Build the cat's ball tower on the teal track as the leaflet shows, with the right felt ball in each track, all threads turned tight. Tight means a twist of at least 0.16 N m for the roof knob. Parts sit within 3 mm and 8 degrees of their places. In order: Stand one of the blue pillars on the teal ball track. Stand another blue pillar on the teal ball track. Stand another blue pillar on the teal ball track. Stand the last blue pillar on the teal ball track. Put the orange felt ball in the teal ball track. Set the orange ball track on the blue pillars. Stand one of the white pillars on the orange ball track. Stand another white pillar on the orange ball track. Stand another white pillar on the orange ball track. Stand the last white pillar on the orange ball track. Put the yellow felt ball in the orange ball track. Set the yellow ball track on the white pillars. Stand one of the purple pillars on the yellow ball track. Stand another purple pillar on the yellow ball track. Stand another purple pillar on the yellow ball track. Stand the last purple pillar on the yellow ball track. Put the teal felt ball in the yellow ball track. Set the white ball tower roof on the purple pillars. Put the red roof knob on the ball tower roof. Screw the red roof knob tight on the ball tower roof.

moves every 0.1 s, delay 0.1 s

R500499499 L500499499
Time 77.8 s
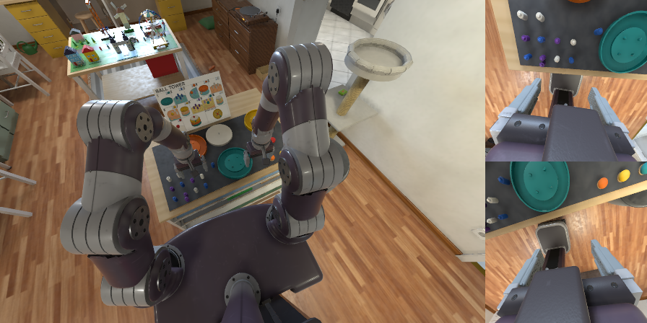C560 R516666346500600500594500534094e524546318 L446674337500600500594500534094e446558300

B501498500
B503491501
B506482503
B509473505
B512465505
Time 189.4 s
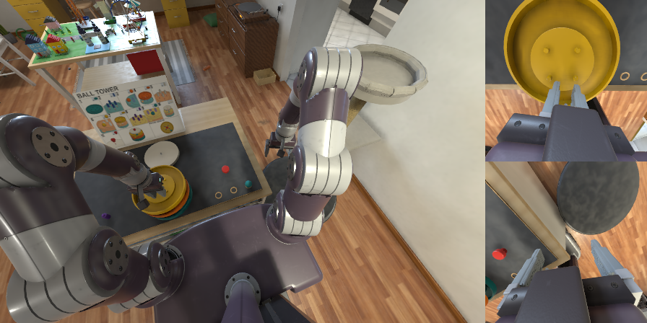C560 R539665353500600500600500493094e537548319 L417661305500600501598499518025e432544274

L452501472499491501500
L452501472499492501505
L451501473499492502500
L452501473499493502500
L452500473499495501500
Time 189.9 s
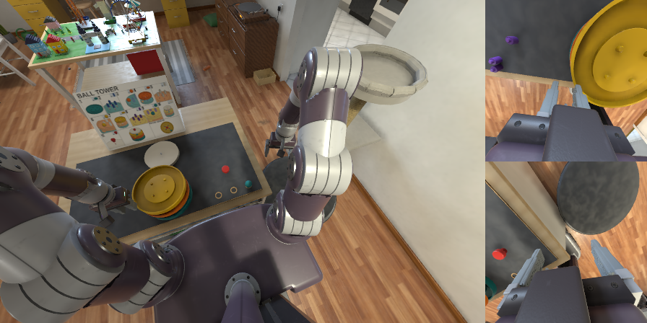C560 R539665353500600500600500493094e537548319 L391662291500600500594500533030e419545268

L451500472500496501505
L451501472500497501500
L452501473499498501500
L452501473
L452503472
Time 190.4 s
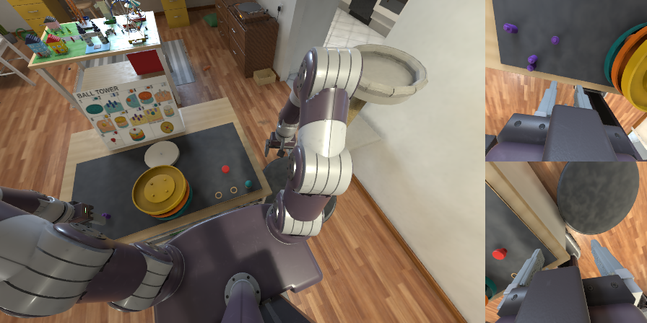C560 R539665353500600500600500493094e537548319 L366662278501600500592499538035e405549262

L454510473500502501500
L458518476500504501500
L470530482500507502500
L484537489499509502500
L494534495499508501500
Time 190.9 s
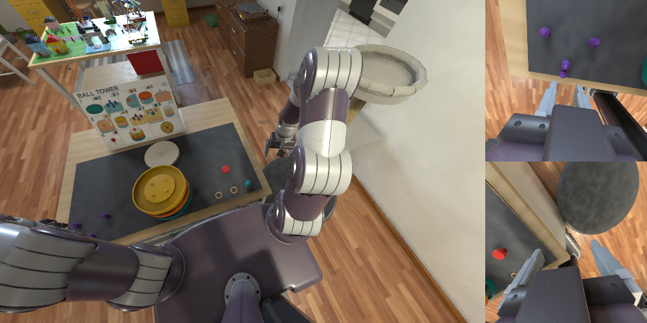C560 R539665353500600500600500493094e538548320 L346673266501600500595499531035e390560257

L499525498500506501500
L501513499500504501500
L501504499
L501500499500500501500
hold
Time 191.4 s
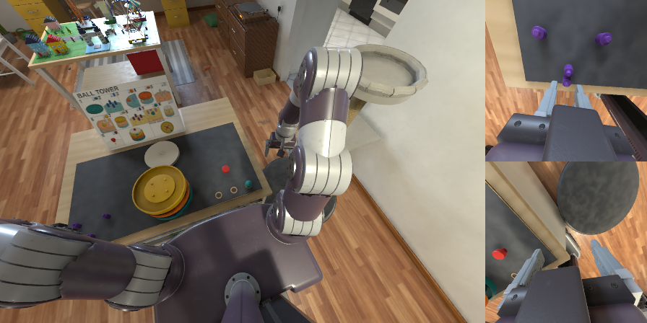C560 R539665353500600500600500493094e538548319 L345682266501600500597500523035e384568257

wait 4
L501498500
hold
hold
hold
L502510500
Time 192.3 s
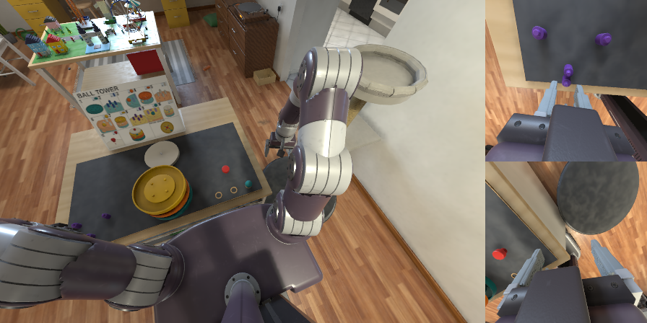C560 R539665353500600500600500493094e538548319 L345682266500600500597500524035e384568257

L502521500501500500500
L501523499
L501518499
L501513499
L502508499
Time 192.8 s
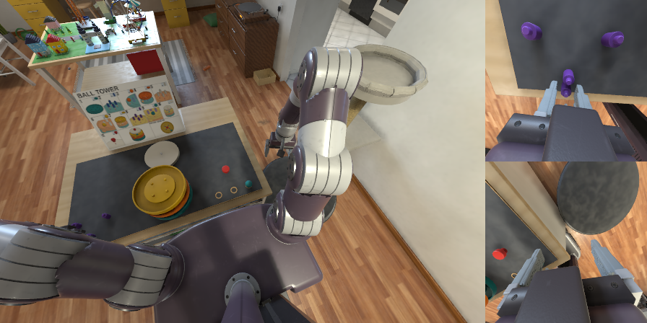C560 R539665353500600500600500493094e538548319 L345691266500600501597500524035e381575258

L501504500
hold
hold
L501499499
L501499499500500500465
hold
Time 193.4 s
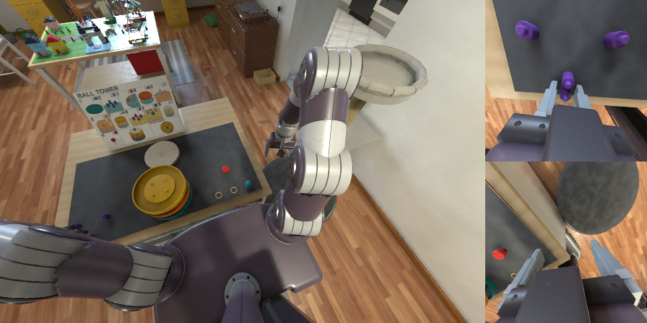C560 R539665353500600500600500493094e538548319 L345693266500600501597500524035e380577258

hold
hold
hold
hold
L501485499
L503470501
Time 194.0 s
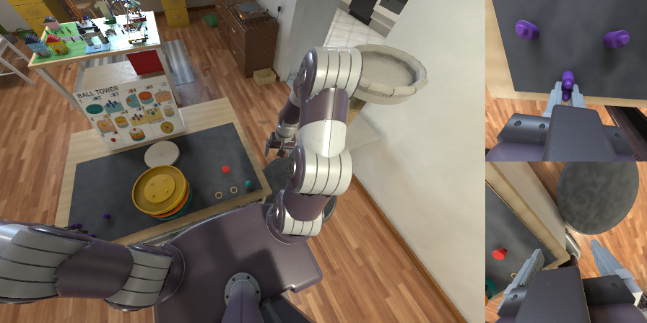C560 R539665353500600500600500493094e538548319 L346693266500600500597500524019e380577258

L512461508500498500500
L522460516500495500500
L531466524500494500500
L537474529500495499500
L540480531
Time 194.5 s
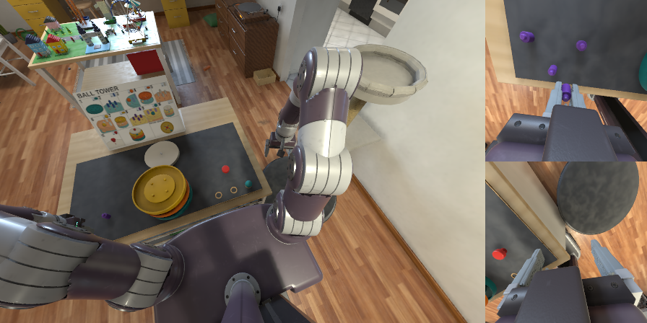C560 R539665353500600500600500493094e537548319 L353676272499600500596501529019e391561261

L540482531500498499500
L540483531
L541483531
L541483531
L541483532
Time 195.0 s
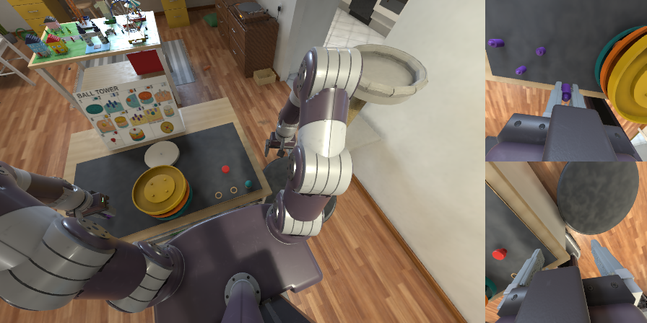C560 R539665353500600500600500493094e537548319 L376666291499600499595502532019e406551269

L541483532501501498500
L541484531501502498500
L541483532501502499500
L541483532501502499500
L541483532
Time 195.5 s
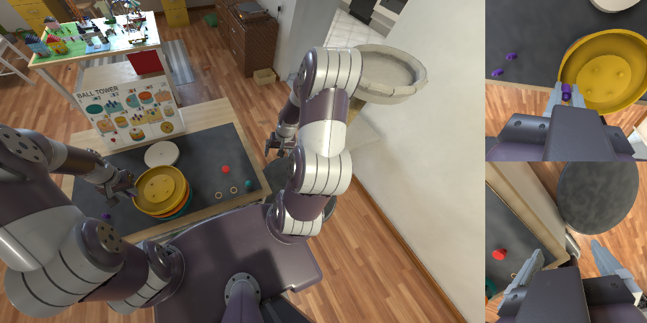C560 R539665353500600500600500493094e537548319 L397657308499600500595501530019e421545274

L540484531501501499500
L538486530500501499500
L534490527
L524500519501499498500
L514509509501498499500
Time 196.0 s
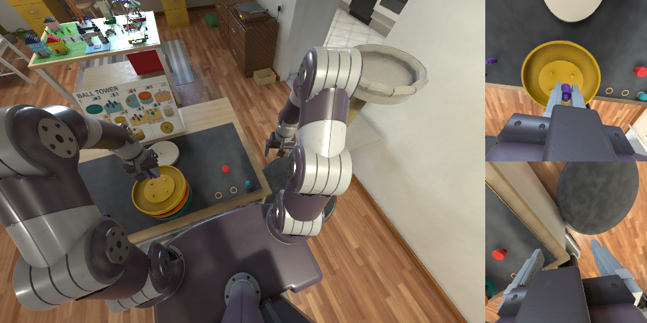C560 R539665353500600500600500493094e537548319 L416651323499600500596501529019e432543278

L506509503501498499500
hold
hold
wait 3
L499500499
hold
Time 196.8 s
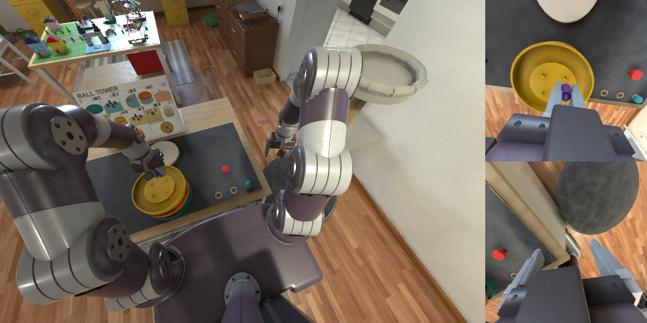C560 R539665353500600500600500493094e537547319 L419654325500600501595499531019e433545281

hold
L500499499
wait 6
L499508498
L499516498
L499518498
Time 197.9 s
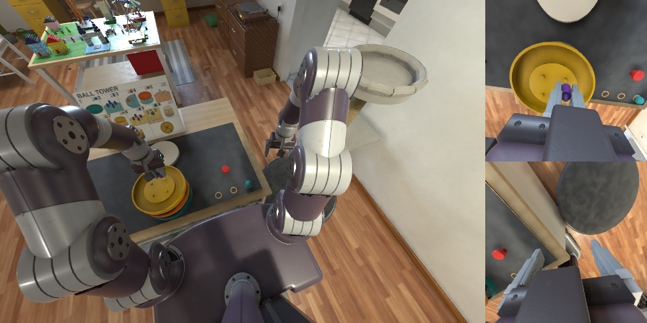C560 R539665353500600500600500493094e537547319 L418656325500600500595499531019e432546282

L499515498
L500511498
L500507499
L500506499
L500506499
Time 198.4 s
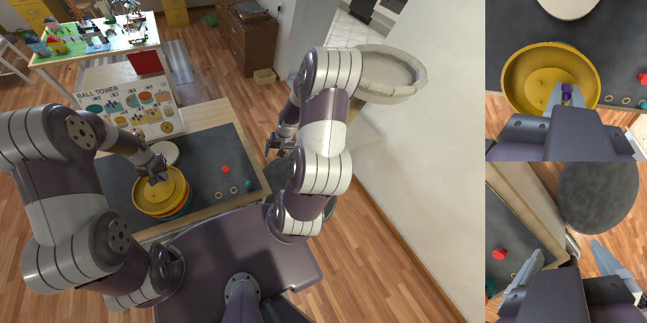C560 R539665353500600500600500493094e537547319 L418663325500600501595499531019e431549286

L500506499
L500504499
L500502499
hold
hold
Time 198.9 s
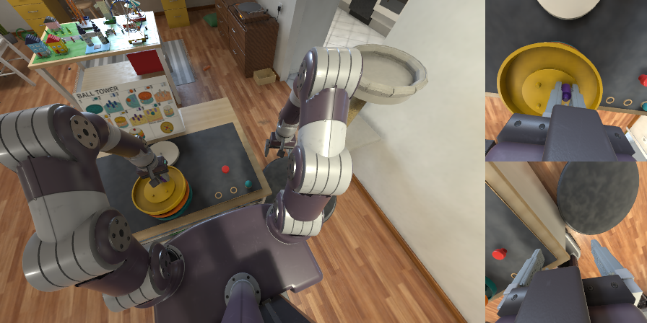C560 R539665353500600500600500493094e537547319 L418665325500600501595500531019e430551287

hold
L500500499500500500510
L500499499
hold
hold
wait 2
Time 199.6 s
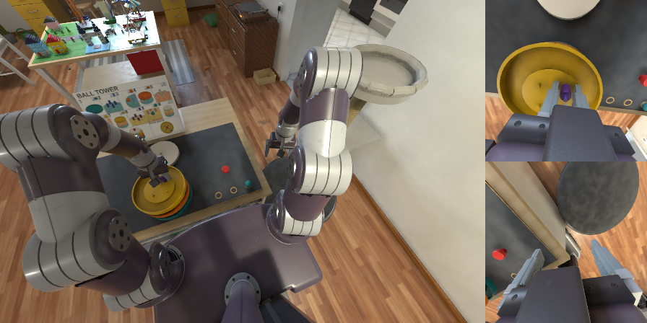C560 R539665353500600500600500493094e537547319 L418665325500600501595500531029e430551287

hold
L499484499
L496470498500498500500
L482470490500493500500
L466479482500487500503
L456494478499483500500
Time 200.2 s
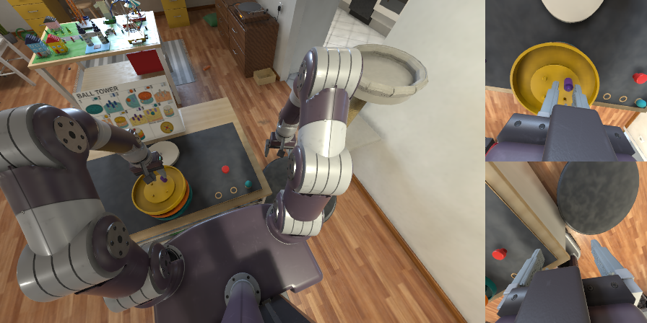C560 R539665353500600500600500493094e537547319 L415656323500600501594500535029e430546281

L452506476499481500500
L451513476499481500500
L451515475500482501500
L451515475500482501500
L452514475499482501503
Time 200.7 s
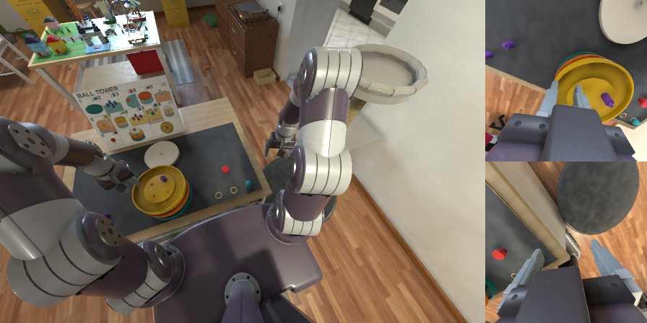C560 R539665353500600500600500493094e537548319 L393658313501600501580499560032e418548277

L451514475499483501500
L452515475499484501500
L452517476500485501500
L453519477500486502500
L460525479500489502500
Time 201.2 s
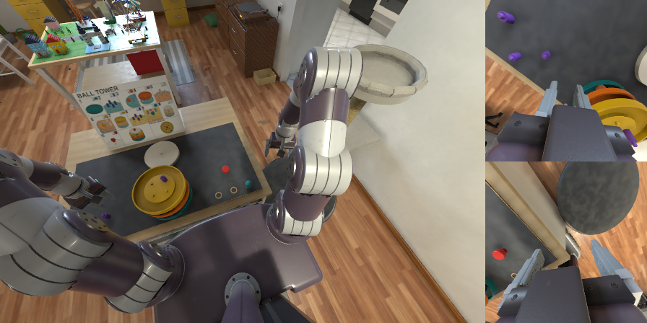C560 R539665353500600500600500493094e537547319 L365667299501600500556499583035e401557274

L470530483499491501500
L483529490
L494523496500498501500
L500513499
L501504499
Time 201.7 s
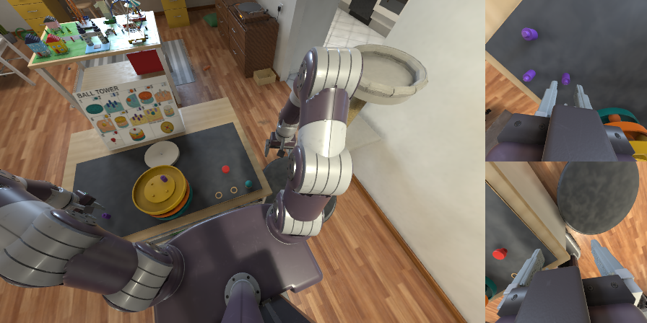C560 R539665353500600500600500493094e538547319 L352681293501600500545500590035e389569273

hold
hold
hold
L501510499500500501500
L501521499
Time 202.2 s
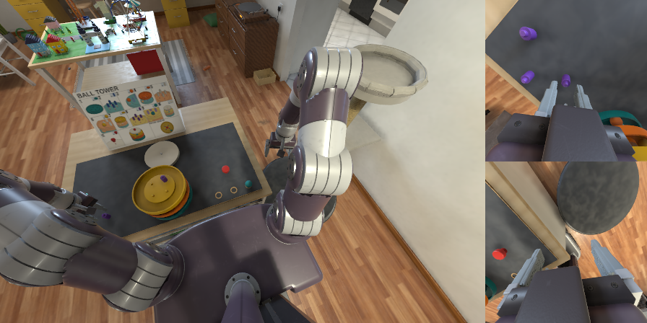C560 R539665353500600500600500493094e538547319 L351682292500600500544500590035e389570273

L501523499
L501518499
L500512499
L501507499
L501503499
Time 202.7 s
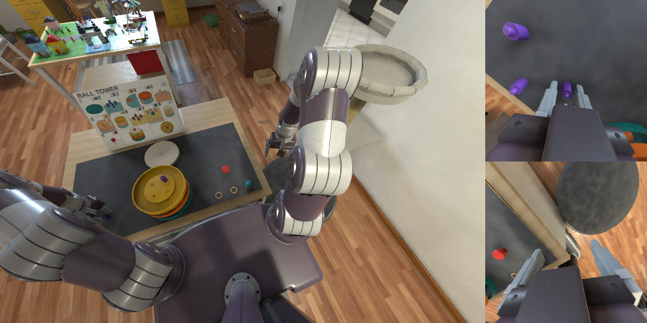C560 R539665353500600500600500493094e538547319 L351692292500600500544500590035e386577274

L501502500
hold
hold
L501499499500500500465
hold
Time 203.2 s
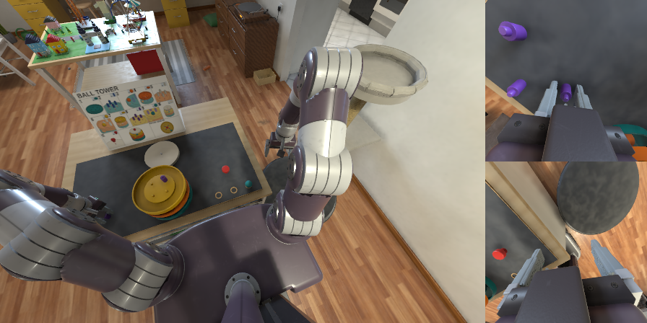C560 R539665353500600500600500493094e538547319 L351693292500600500544500590034e385578275

hold
hold
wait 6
L501483500
L501466500
L504453501500501500500
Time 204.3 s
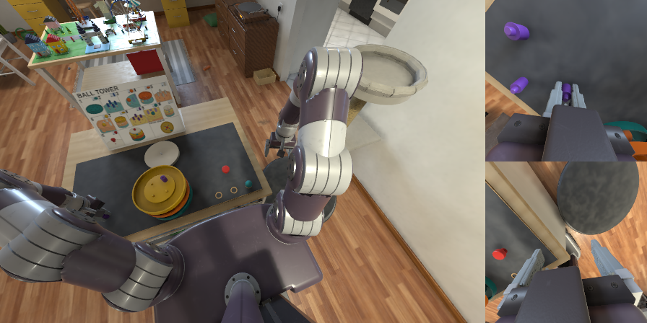C560 R539665353500600500600500493094e538547319 L352689292499600500544500590019e386576274

L510448504500502500500
L521451510499505499500
L532459515499509499500
L541470520500512499500
L546478523500514499500
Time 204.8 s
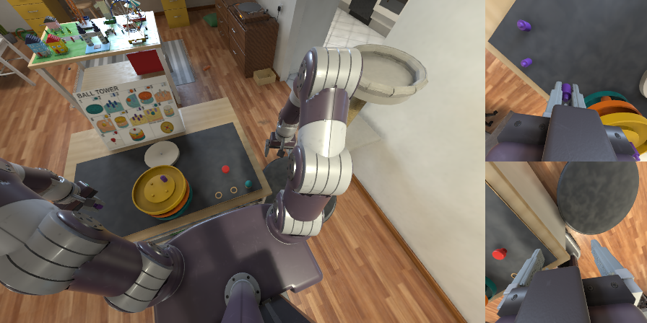C560 R539665353500600500600500493094e537547319 L362666297499600500553501585019e399558273

L549484524500516499500
L550486524500517499500
L550487524500517499500
L550487524500518499500
L548488523501518499500
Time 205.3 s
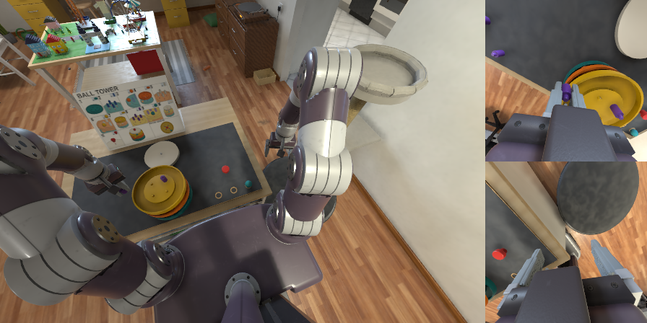C560 R539665353500600500600500493094e537547319 L384659309498600499573502569019e416549276

L544489521501516499500
L535491516501513499500
L525493511500510499500
L514496506
L505498502500502499500
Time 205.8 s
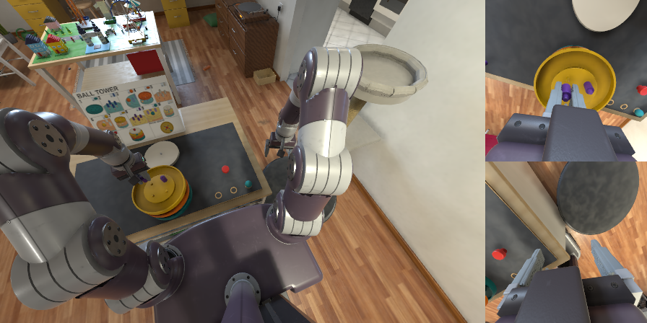C560 R539665353500600500600500493094e537547319 L405654319498600500588502547019e427545278

hold
hold
hold
hold
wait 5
L499508498
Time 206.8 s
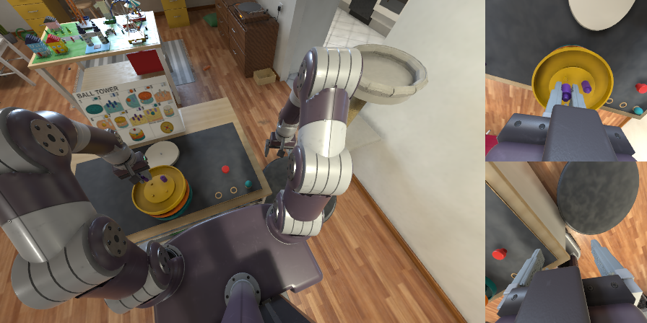C560 R539665353500600500600500493094e537547319 L406654320499600500589501546019e427545279

L499517498
L499519498
L499515499
L500510498
L500507498
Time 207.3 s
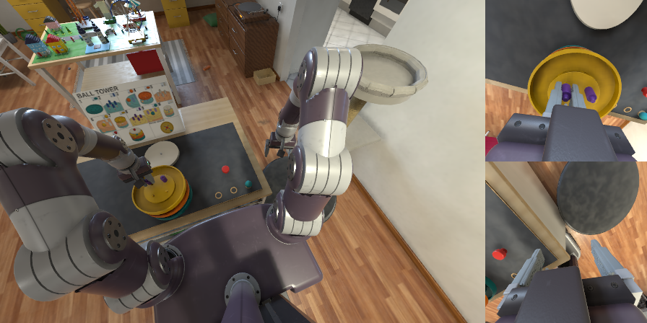C560 R539665353500600500600500493094e537547319 L405662319499600500589501546019e425549282

L500506499
L500506500
L501506499
L500505499
hold
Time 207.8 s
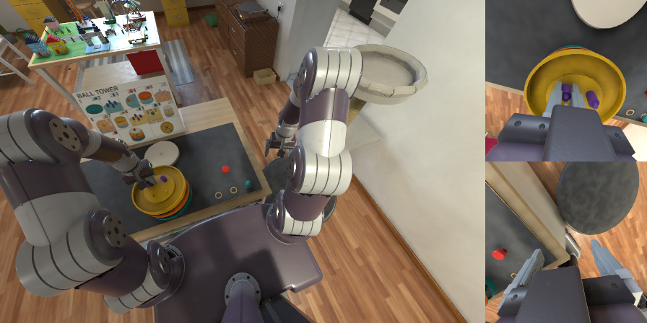C560 R539665353500600500600500493094e537547319 L405665320499600500589501546019e424551284

hold
hold
L500500499500500500510
L500499499
hold
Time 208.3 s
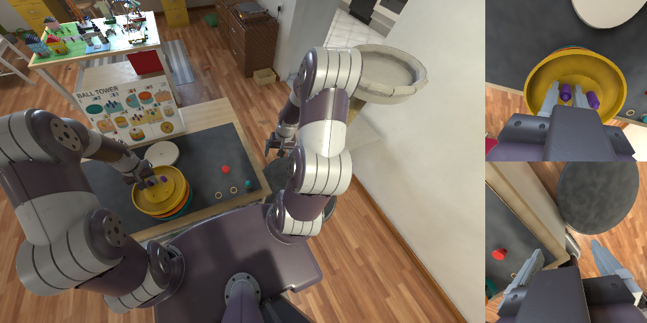C560 R539665353500600500600500493094e537548319 L405666320499600500589501546029e424551285

hold
hold
hold
L500484499
L497471497500499500500
L483471491500493500500
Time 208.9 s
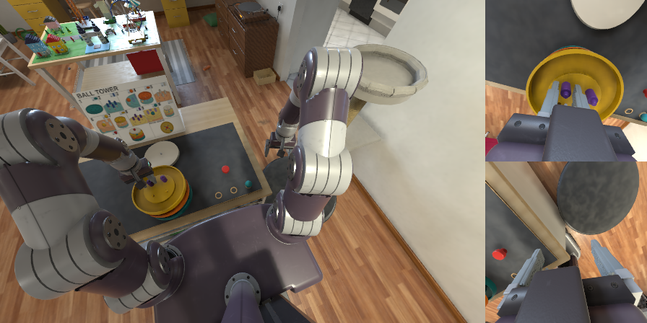C560 R539665353500600500600500493094e537547319 L405661319499600500589501546029e425550283

L467481484500487500503
L456496480500484500500
L453509478500483500500
L452516478500483500500
L453517477500484500500
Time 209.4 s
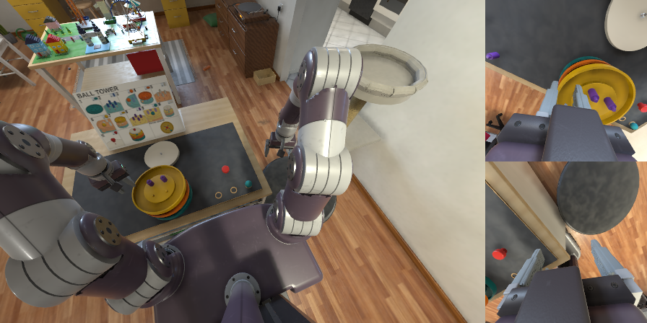C560 R539665353500600500600500493094e537548319 L386658311500600500575500566032e418548276

L453517477499485501500
L454517477499485501503
L454518477500486501500
L453518477500487501500
L453518478500487501500
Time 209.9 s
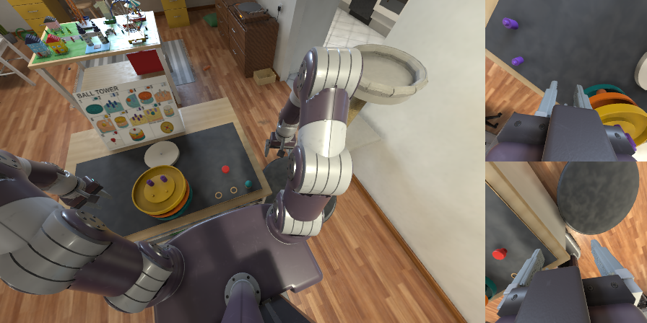C560 R539665353500600500600500493094e537547319 L362667299501600500555499584035e401557274

L453518478500487501500
L453518477500489501500
L453517478500490502500
L456516479500490502500
L460515480500491501500
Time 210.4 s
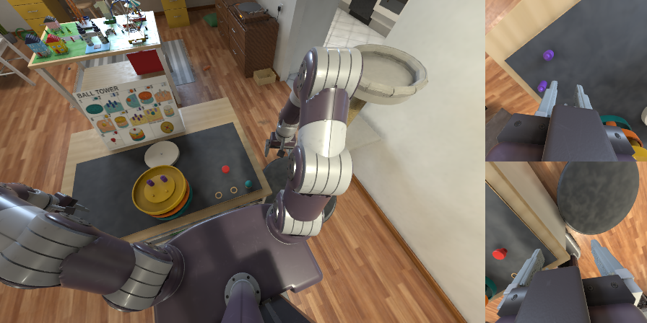C560 R539665353500600500600500493094e538547319 L337677288501600500536499593035e385571269

L468512484500494501500
L478508488499496501500
L488504494
L496501498500499501500
L500499499
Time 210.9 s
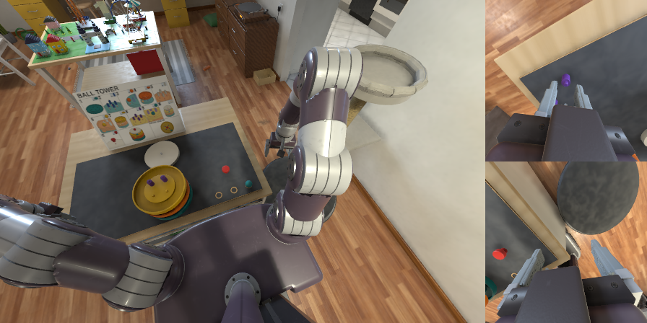C560 R539665353500600500600500493094e538547319 L324682282501600500528500596035e377583266

hold
hold
hold
L501510500
L502520499500500501500
L502523499
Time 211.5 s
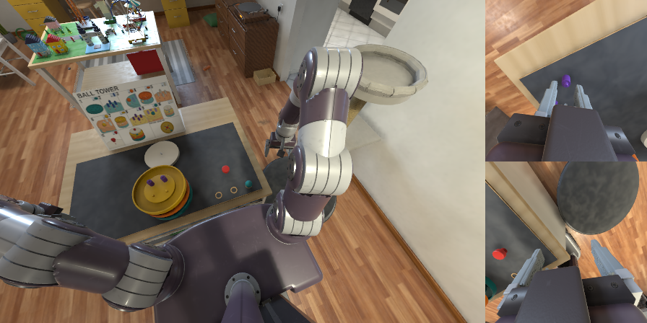C560 R539665353500600500600500493094e538547319 L324682282500600500528500596035e376584266

L501518499
L501512500
L501507500
L501503500
L501501499
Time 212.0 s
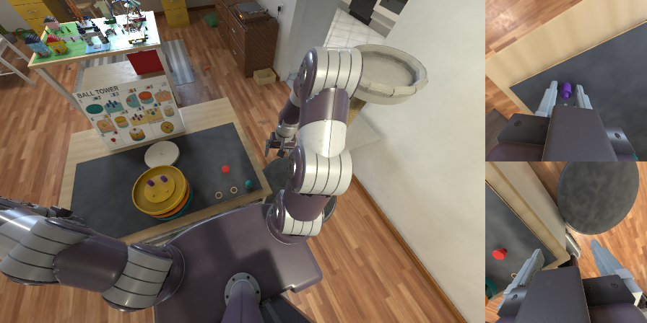C560 R539665353500600500600500493094e538547319 L324692282500600500528500596035e375590266

hold
hold
L501499499500500500465
hold
L501499500
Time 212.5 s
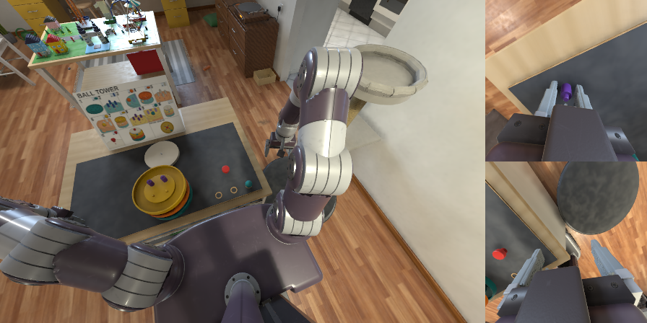C560 R539665353500600500600500493094e538547319 L324693282500600500528500596033e374591266

hold
hold
hold
L503484500
L507470501
L520464505500503500500
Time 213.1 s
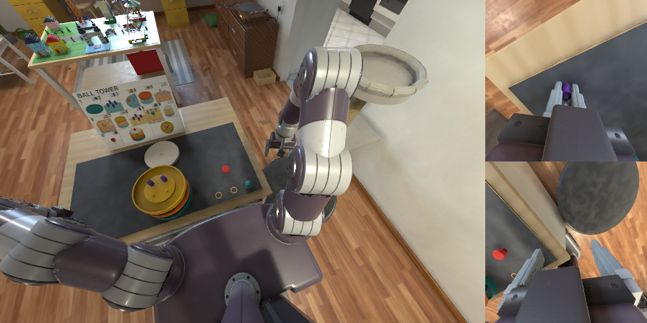C560 R539665353500600500600500493094e538547319 L325691282500600500528500596019e375589266

L535467509500505500500
L545472512500507500500
L549478513500508499500
L550481513500509498500
L550482513500510498500
